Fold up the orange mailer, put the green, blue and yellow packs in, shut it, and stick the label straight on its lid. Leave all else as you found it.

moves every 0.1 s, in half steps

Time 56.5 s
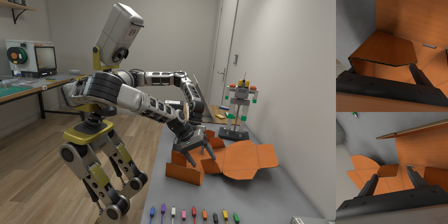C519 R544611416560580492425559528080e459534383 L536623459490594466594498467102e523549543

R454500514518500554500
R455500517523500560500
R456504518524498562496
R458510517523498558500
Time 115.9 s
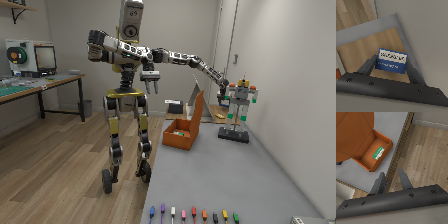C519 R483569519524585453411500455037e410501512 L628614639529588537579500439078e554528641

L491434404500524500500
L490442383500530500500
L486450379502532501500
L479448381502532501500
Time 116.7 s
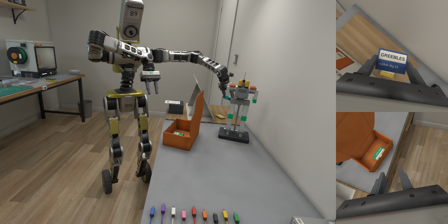C519 R483569519524585453411500455037e410501512 L616583589543588518538500408078e555520639

L438412431500536500500
L433410437500536500500
L430408440499536502500
L429408441500536503500
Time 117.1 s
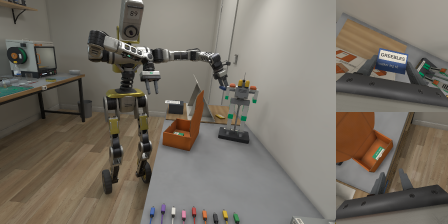C519 R483569519524585453411500455037e410501512 L601562576547588505511499401078e554516642

L429412439502536501500
L421422432500532500500
L415432427500528500500e502468460
L412450422502524501500e500462446
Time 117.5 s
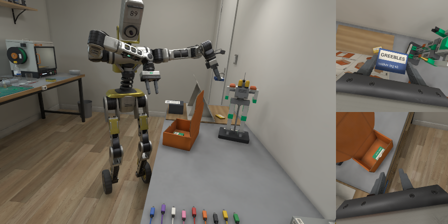C519 R483569519524585453411500455037e410501512 L583546560547588494487500401078e554511636

L407468418500520503500e498464436
L402488414499514502500e494468425
L402502414500508500500
L404512413500506500500
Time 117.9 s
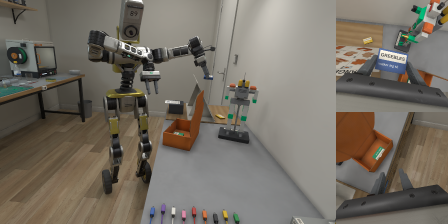C519 R483569519524585453411500455037e410501512 L562544542546588490478501402078e553503620

L406516412499506502500
L412528412499508502500
L419544410500508500500
L432564413500506500500
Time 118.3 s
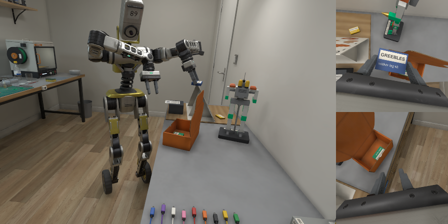C519 R483569519524585453411500455037e410501512 L545550524545588488474501403078e547502598

L447580417497506500500e462524417
L461592421497506500500
L470600426500506500500
L478606430500506500500
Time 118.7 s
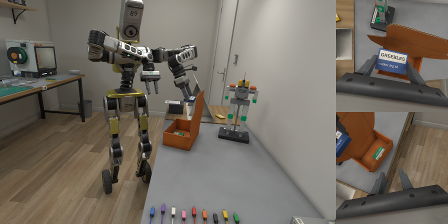C519 R483569519524585453411500455037e410501512 L534573505544589487470501405078e538510580

L481606432497506500500
L483600439
L487590450498504499500
L493574468
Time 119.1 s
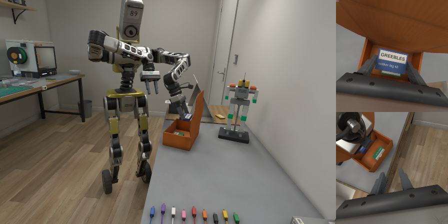C519 R483569519524585453411500455037e410501512 L530592494544589485467500405078e527523568

L499554486
L504528495
L503508500
L502500501500502500500
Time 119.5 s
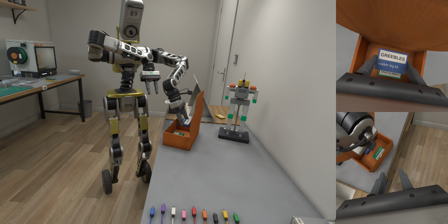C519 R483569519524585453411500455037e410501512 L530599492544588484467500406078e524528566

hold
L506502499
L511520496
L518540494
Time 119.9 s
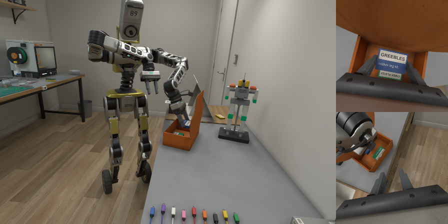C519 R483569519524585453411500455037e410501512 L531602491544588484466500406078e524529566

L525560492
L526570490
L518568494
L507556498
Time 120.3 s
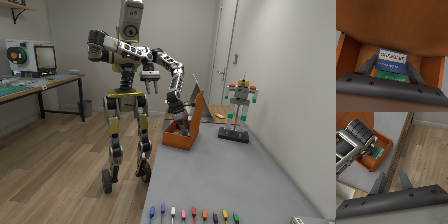C519 R483569519524585453411500455037e410501512 L536616490544588484466500406078e518538565

L501540498
L498526499500500500513
L499514502500500500500
L500504500
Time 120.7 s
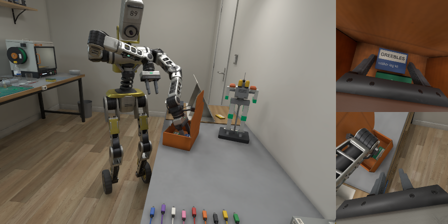C519 R483569519524585453411500455037e410501512 L536621490544588484466500406091e514543564

hold
hold
hold
L495468503
L491434505
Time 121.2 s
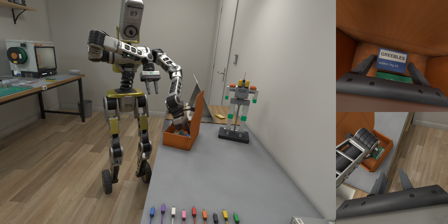C519 R483569519524585453411500455037e410501512 L535619490544588484466500406091e516541564

L493404515499498502500
L494390526501494506500
L503386541502490507500
L510390554501488508500
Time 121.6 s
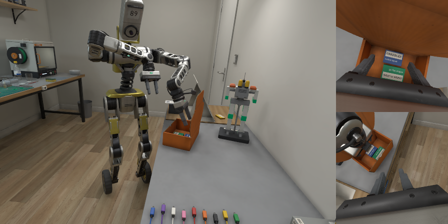C519 R483569519524585453411500455037e410501512 L534596495542590485469499405091e529526570

L516394562501486511500
L519396568501484511503
L521398569501484511500
L521398569501484511500
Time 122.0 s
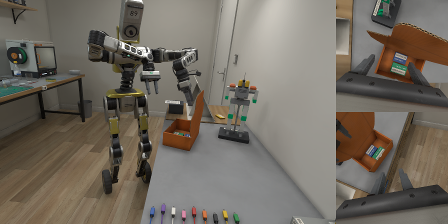C519 R483569519524585453411500455037e410501512 L538576508537592489479497402091e541513584

L528402573503484513500
L537408575503484513500
L549420579501484511500
L562434582501486511500
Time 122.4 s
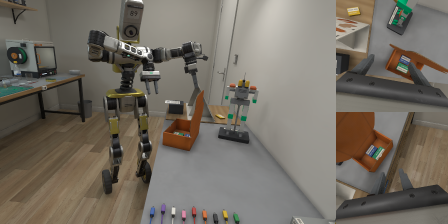C519 R483569519524585453411500455037e410501512 L546553526529595493492495400094e549506599

L576452584502488510500e525492583
L585468583501488508500e521498582
L590480582501490508500e516504575
L593490579502490507503
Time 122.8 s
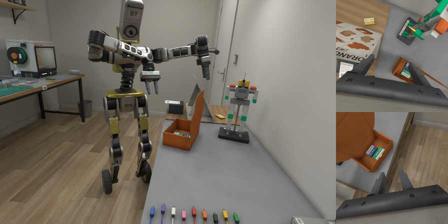C519 R483569519524585453411500455037e410501512 L564545544523597495501495400094e553505618

L593506579502490507500
L588522578499490507500
L580546573501488508500
L570570566501486508500
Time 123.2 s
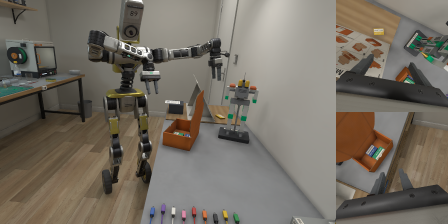C519 R483569519524585453411500455037e410501512 L583550561517599497509496400097e555511630

L556590554501486508500
L544602547501488508500
L537610543501488508500
L534612541501486508503
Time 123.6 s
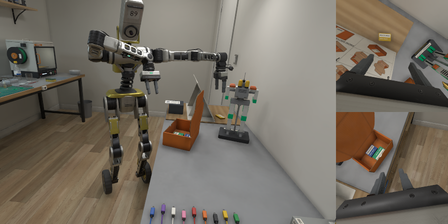C519 R483569519524585453411500455037e410501512 L594572572510600500519498402097e555518636

L531612538498486509500
L532610537498488509500
L530602535499490507500e504518483
L527588530501490506500
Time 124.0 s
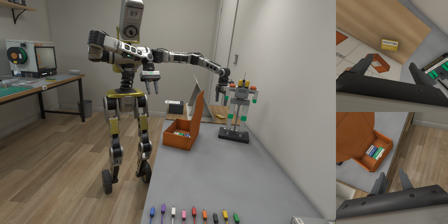C519 R483569519524585453411500455037e410501512 L601596581503600500528499404100e555523635

L521568525501492506500
L513550519499494504500
L506524508
L502506501
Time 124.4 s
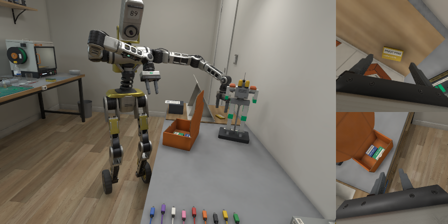C519 R483569519524585453411500455037e410501512 L604608585500600500533500406100e556527631

hold
hold
L501520498
L501540498500498500500
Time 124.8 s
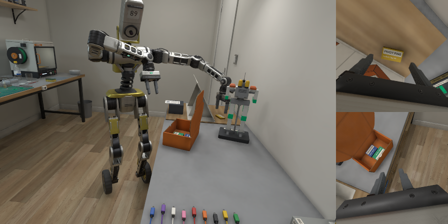C519 R483569519524585453411500455037e410501512 L605611584500600500533500406100e556528630

L501550498
L501550498
L501540498
L501528498
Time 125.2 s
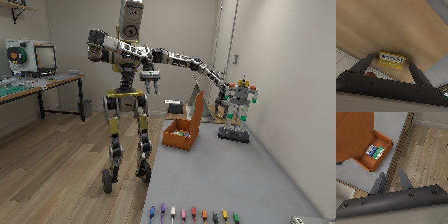C519 R483569519524585453411500455037e410501512 L605620584500600500534500406100e555533626

L500514500
hold
hold
L500498500500500500463
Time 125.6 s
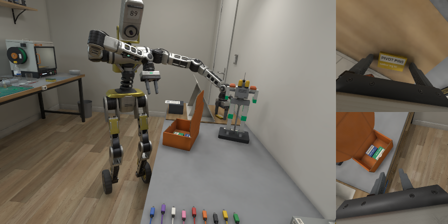C519 R483569519524585453411500455037e410501512 L605622584500600500534500406095e555534625

hold
hold
hold
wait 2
L500468497500500500490
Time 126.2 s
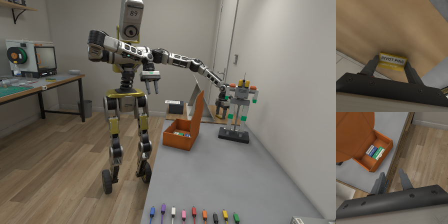C519 R483569519524585453411500455037e410501512 L605621584500600500533500406069e555534625

L495434493
L482406480500498500500
L471392466
L464388455502498501500
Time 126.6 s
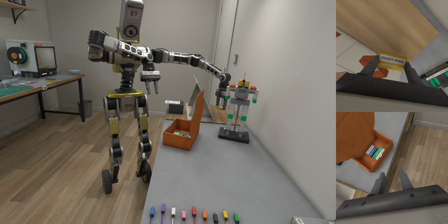C519 R483569519524585453411500455037e410501512 L601602580500600499534499406069e556525632

L461390453502496501500
L460392451e498466496
L457392452500498500500e500464487
L454394449500496500500e501466477
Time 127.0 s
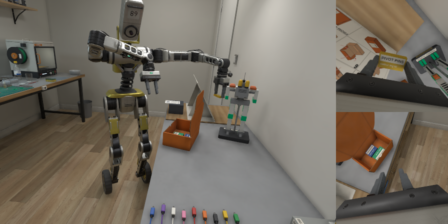C519 R483569519524585453411500455037e410501512 L591575568501600500537499407069e556518632

L452398448502494501500
L443406443502486501500
L430418437500478500500
L417436434499470502500
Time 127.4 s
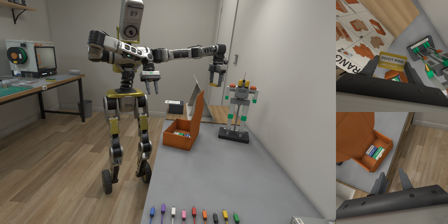C519 R483569519524585453411500455037e410501512 L577555555501600500549500413069e555511624

L408454432499462502500
L401472431500456500500e489474447
L398484429500452500500e485472446
L397498430499450502500
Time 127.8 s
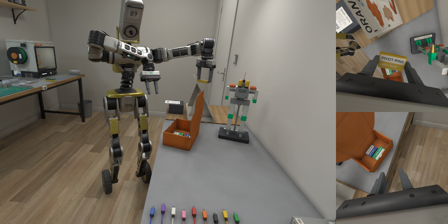C519 R483569519524585453411500455037e410501512 L558550542501600500572500430069e552505613

L400514430499452502500
L409540431500458500500
L421564432500466500500
L442588439499476502500
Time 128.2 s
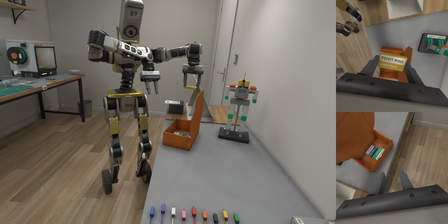C519 R483569519524585453411500455037e410501512 L536560525500600501591500458069e548506597

L458602447499484502500
L470612455499490502500
L476614457498494499500
L481608463498496499500
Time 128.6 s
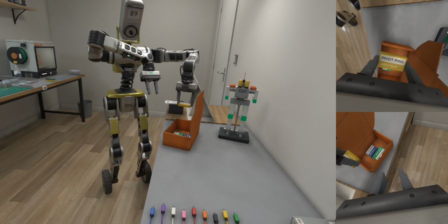C519 R483569519524585453411500455037e410501512 L529585515500600501594500465069e543516585

L486598470e475542464
L494578482
L499554492
L501528498
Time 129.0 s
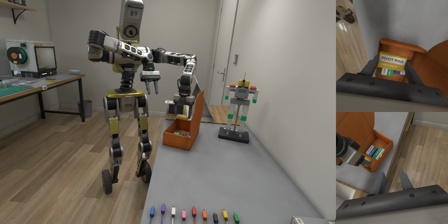C519 R483569519524585453411500455037e410501512 L527599511500600500594500465069e538524580

hold
L500500500500498500500
hold
hold
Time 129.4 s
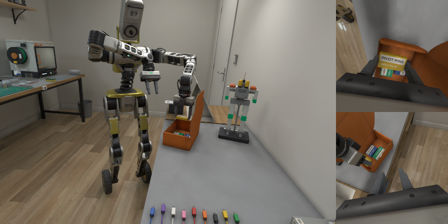C519 R483569519524585453411500455037e410501512 L527600511500600500594500466069e538525579

L517514496
L532532490
L523558491
L508576496
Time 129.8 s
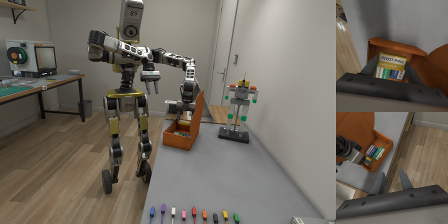C519 R483569519524585453411500455037e410501512 L532610510500600501594501466069e536529578

L500574500
L500560500
L500542500
L500528500498500499512
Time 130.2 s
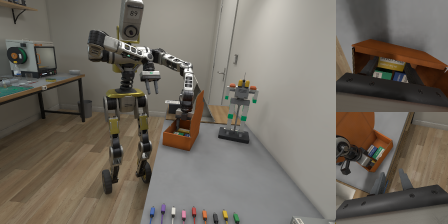C519 R483569519524585453411500455037e410501512 L532622510500600500594500466071e533537576

L500512500
L500504500500500500500
hold
L500500500
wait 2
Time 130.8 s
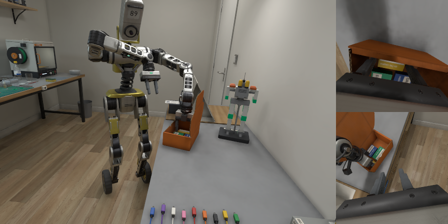C519 R483569519524585453411500455037e410501512 L532623510500600500594500466081e532538575

R500476500 L500468500
R500452500 L500436500
R500442500 L499406502
R500448500 L494396511
